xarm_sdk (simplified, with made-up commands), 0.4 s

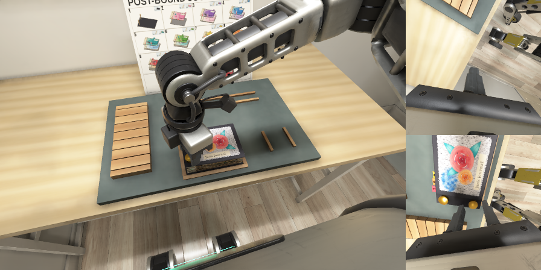R 326 -46 875, 0 0 -100, -95 -32 0, 40. L 280 270 1000, 0 0 -100, -98 -21 0, 0. Base. Head -15 54. Camera 110 -19 1247, 56 -15 -81, -26 -96 0
right.set_servo_cartesian([326.3, -46.0, 874.7, 180.0, -0.2, -71.3])
right.set_gripper_position(308)
left.set_servo_cartesian([280.3, 270.1, 1000.1, -179.9, -0.1, -78.0])
left.set_gripper_position(0)
base.move(0.0, 0.0, 0.0)
head.move(-15.3, 54.3)

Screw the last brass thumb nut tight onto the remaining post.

right.set_servo_cartesian([311.9, -93.8, 938.5, 180.0, -0.2, -71.3])
left.set_servo_cartesian([279.9, 269.8, 1000.2, -179.9, -0.1, -78.0])
head.move(-15.2, 54.2)
